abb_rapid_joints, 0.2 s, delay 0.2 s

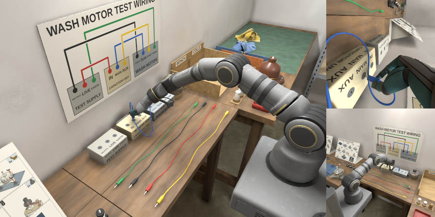R joints 10 65 -1 62 -103 -47 9, 694 4 93, 71 -1 -70, 0 100 -1, 0, tips 13 29 104, 13 47 106, 5 37 59. Torso joints 596. Base. Camera 109 621 742, 46 -66 -60, -83 -56 0
MoveAbsJ [10.5,65.3,-1.3,62.0,-103.5,-46.6,9.3], vmax, fine, tool0;
g_MoveTo 0.1;
Set_thumb [13.5,29.5,104.0];
Set_index [13.4,47.3,105.6];
Set_middle [5.5,37.1,58.8];
Set_torso [595.7];
Set_base [0.0,0.0,0.0];

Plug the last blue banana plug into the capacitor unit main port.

MoveAbsJ [10.5,65.4,-1.1,62.4,-103.2,-46.4,8.6], vmax, fine, tool0;
g_MoveTo 0.0;
Set_thumb [14.6,41.6,100.0];
Set_index [16.4,32.5,99.7];
Set_middle [5.5,37.1,55.8];
Set_base [0.1,-0.3,0.0];
